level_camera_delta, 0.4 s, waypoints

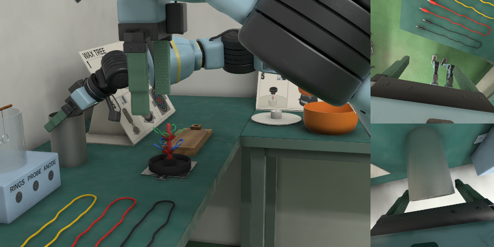R -321 305 1211, -75 64 20, -26 0 -97, 110. L -45 124 617, 0 100 0, 17 0 99, 110. Base. Camera 416, -1 26 97, 100 2 0

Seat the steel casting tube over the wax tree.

R500507500500500500460 L500500500
